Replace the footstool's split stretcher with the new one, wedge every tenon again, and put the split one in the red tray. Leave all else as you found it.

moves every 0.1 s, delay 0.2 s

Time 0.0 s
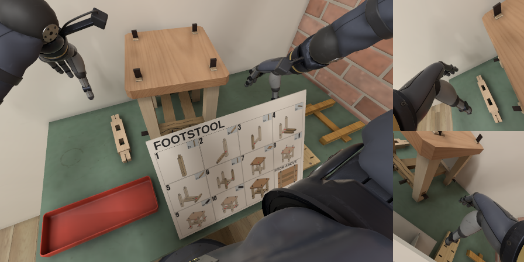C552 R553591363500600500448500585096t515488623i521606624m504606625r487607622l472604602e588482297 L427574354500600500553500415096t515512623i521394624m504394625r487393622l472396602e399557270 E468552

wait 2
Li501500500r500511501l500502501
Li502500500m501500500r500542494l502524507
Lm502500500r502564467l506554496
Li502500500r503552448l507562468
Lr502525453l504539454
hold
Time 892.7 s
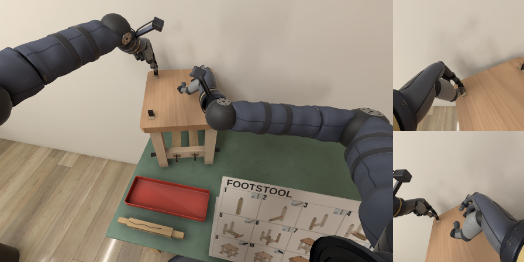C551 R494582374428540557554481582018t517524607i517569607m506543574r490540566l479539560e594574317 L464589404524596512514508401000t516463624i516447626m506455562r490457556l478458551e417542303 E489551

L500504499
L500504499500500499500
L498504500501500496500
L497504500501500493500
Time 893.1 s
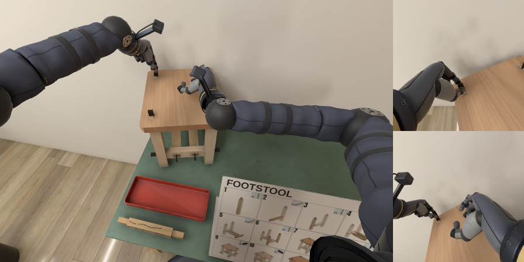C551 R494582374428540557554481582018t517524607i517569607m506543574r490540566l479539560e594574317 L464590404524596512514508401000t516463624i516447626m506455562r490457556l478458551e417543303 E489551

L495504499501500491500
L495504499501500491500
L496502500500500494500
L499501500
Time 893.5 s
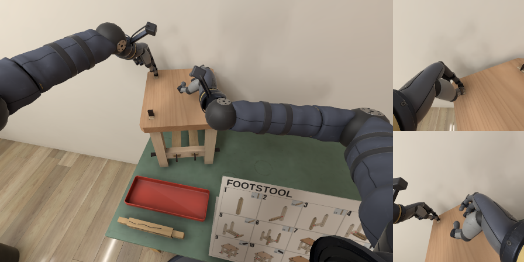C551 R494582374428540557554481582018t517524607i517569607m506543574r490540566l479539560e594574317 L463592404534593513515508401000t516463624i516447626m506455562r490457556l478458551e413546302 E489551

hold
hold
L500502500t502488496i502513495m500500501l500500501
L500505500t504478491i505523489m500500502r500500501
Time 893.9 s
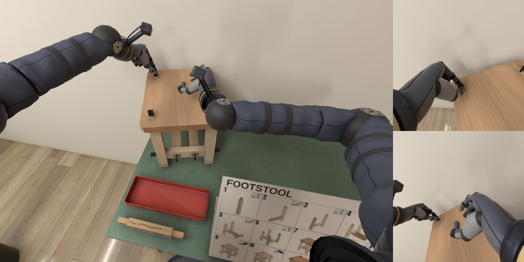C551 R494582374428540557554481582018t517524607i517569607m506543574r490540566l479539560e593574317 L463592404537592513515507401000t516463624i516447626m506455562r490457556l478458551e412548301 E489551

L500506500t505468484i507533481
L500505500m501500500
L500504500t505468484m500500499r499500499
L500504500l501500499
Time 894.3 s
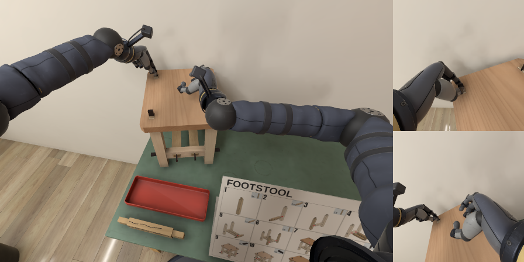C551 R494582374428540557554481582018t517524607i517569607m506543574r490540566l479539560e594574317 L463594404537592513515508401000t516462623i517448625m506455564r490457557l478458552e412548301 E489551

L500504500
L500505500
L500506500
L500507500
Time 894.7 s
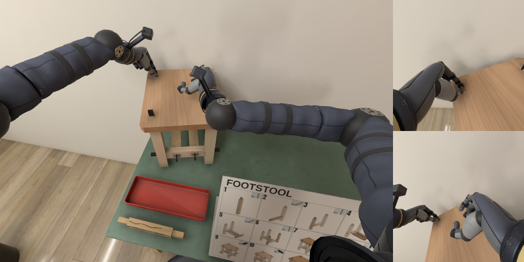C551 R494582374428540557554481582018t517524607i517569607m506543574r490540566l479539560e594575317 L463595404537592513515508401000t516462623i517448625m506455563r489457556l478458551e412549301 E489551

hold
hold
L500501501500500500500
hold
hold
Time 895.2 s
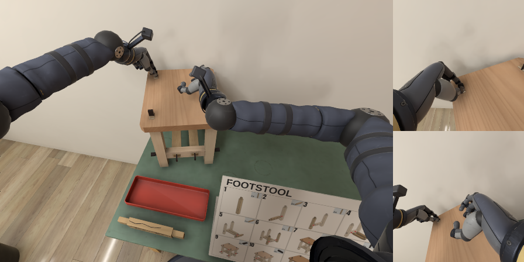C551 R494582374428540557554481582018t517524607i517569607m506543574r490540566l479539560e593575317 L463595404538592513515508401000t516462623i517448625m506455563r489457556l478458551e412549302 E489551

hold
hold
L500500500
hold
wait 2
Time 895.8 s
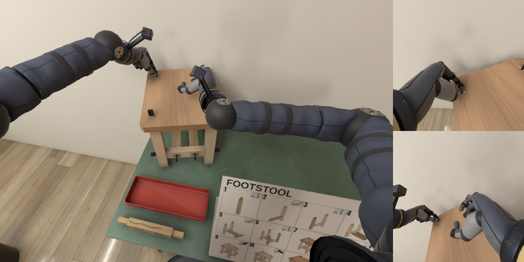C551 R494582374428540557554481582018t517524607i517569607m506543574r490540566l479539560e593574317 L463595404537592513515508401000t516462623i517448625m506455563r489457556l478458551e412549301 E489551

Lt503476489i505525487
Lt501491497i501509497
Lt500501500i500499500
Lt500502500i500498500
Lt500503500i500497500
Lt500504500i499496500
Lt500510500i499489499m500502503r500500503l500502504
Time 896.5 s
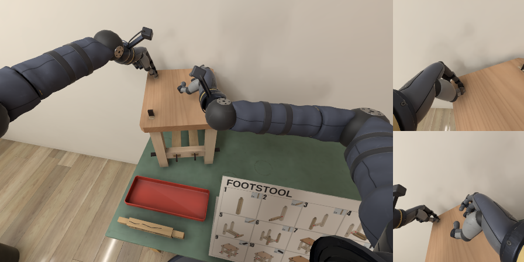C551 R494582374428540557554481582018t517524607i517569607m506543574r490540566l479539560e594574317 L463595404538592513515508401000t516464624i516446626m506455563r489457556l478458551e412549301 E489551

Lt499511501i499490500m500501504r500501504l500501503
Lt499507501i499493500m500501508r500502507l501502506
Lt499499500r500501504l501501504
Lt500497500m500500503r500499503l500500503
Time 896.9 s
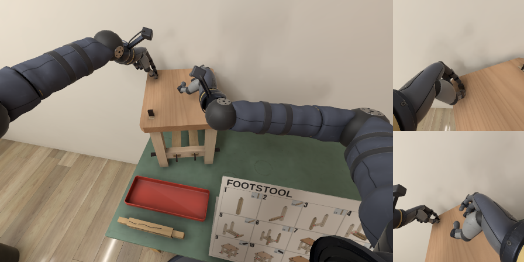C551 R494582374428540557554481582018t517524607i517569607m506543574r490540566l479539560e594574317 L463595404537592513515508401013t515474624i516436625m506456566r490458559l478460554e412549301 E489551

Lt500497500m500500502r500500502l500500502
Lm500500502r500500502
hold
Lm500500502r500500501l501500501
Lm500500502r500501501
R500496500e500496500 L500496500e500496500
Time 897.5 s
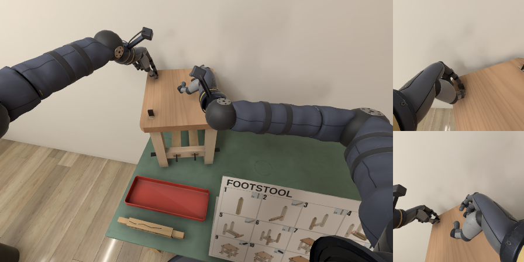C551 R494582374428540557554481582018t517524607i517569607m506543574r490540566l479539560e594574317 L463595404538592513515508401011t515471624i515435626m506457573r490459565l478461559e412549301 E489551

R500490500e500490500 L500489500r500501501l500500501e500490500
R500482499e500483500 L500482500e500483500
R500476499e500479500 L500477500e500478500
R500473499e500476501 L500473499e500476500
R500476500e500478501 L500475499e500478500
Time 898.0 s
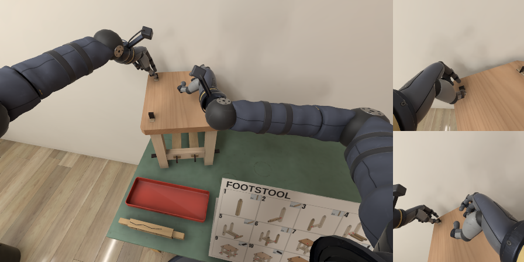C551 R494582373428540557554481582018t517524607i517569607m506543574r490540566l479539560e594574317 L463595404538592513515508401011t515472624i515435626m506457574r490460566l478461560e412549301 E489551

R500479500e500480500 L500479500e500480500
R500480500e500480500 L500481501e500480500
R500480500e500480500 L500480500e500480500
R500481500e500481500 L500480499e500480500
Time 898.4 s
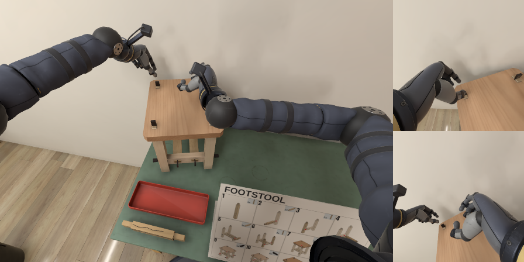C551 R494580374428540557554481582018t517524607i517569607m506543574r490540566l479539560e593574317 L463593404538592513515508401011t515472624i515435626m506457574r490460566l478461560e412548301 E489551

R500481500e500481499 L500481499e500481500
R500479500e500479500 L500479500e500479500
R500479500e500479500 L500479500e500479500
R500482499e500480499 L500481500e500480500
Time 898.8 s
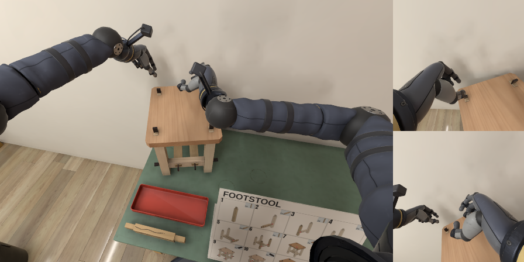C551 R494580374428540557554481582018t517524607i517569607m506543574r490540566l479539560e593573317 L463593404538592513515508401011t515472624i515435626m506457574r490460566l478461560e412547301 E489551

R500487499e500482499 L500487500e500483500
R500493500 L500493500
hold
hold
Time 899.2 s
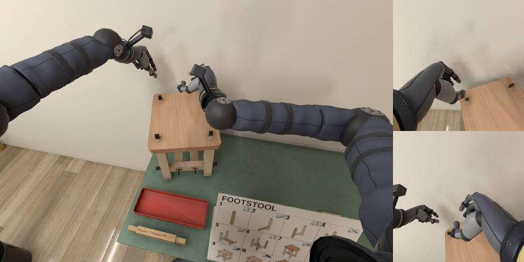C551 R494582373428540557554481582018t517524607i517569607m506543574r490540566l479539560e593574317 L463594404538592513515508401011t515472624i515435626m506457574r490460566l478461560e412549301 E489551

hold
hold
hold
Lt500503501i500496501m500500503
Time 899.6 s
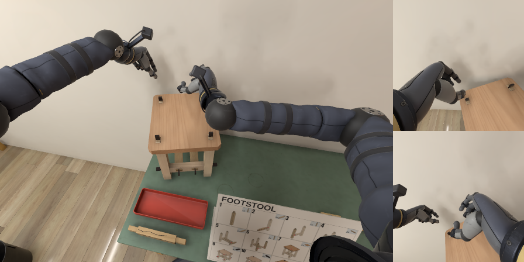C551 R494582374428540557554481582018t517524607i517569607m506543574r490540566l479539560e594574317 L463595404538592513515508401011t515472624i515435626m506457574r490460566l478461560e412549301 E489551

Lt500513502i500484502m499500514r500502510l500500502
Lt500528502i501471501m498483538r499493535l502503519
Lt500532499i504466498m497451547r497468553l498483543
Lt500528496i503477497m498440534r498440544l493447544
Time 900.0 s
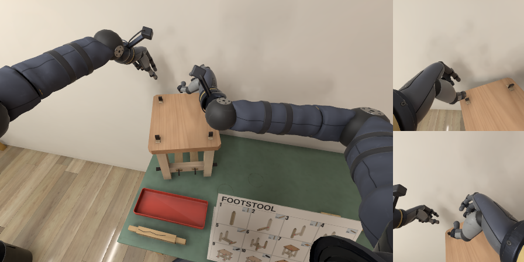C551 R494582374428540557554481582018t517524607i517569607m506543574r490540566l479539560e593574317 L463595404538592513515508401022t515479626i515425627m506458583r490462571l478461561e412549301 E489551

Li505487497m500454513r499445522l490437524
Lm500477501l495456502
Lr500486498l500482494
Lm500497500r500491499l501491495
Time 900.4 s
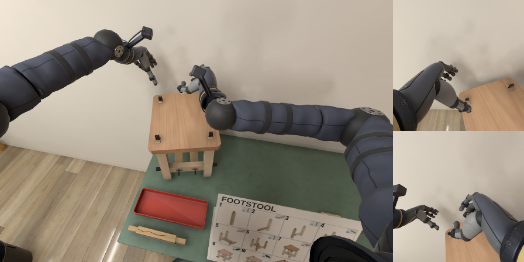C551 R494582374428540557554481582018t517524607i517569607m506543574r490540566l479539560e594574317 L463595404538592513515508401096t515510623i520396625m504399625r488405623l471409608e412549301 E489551

hold
hold
hold
hold
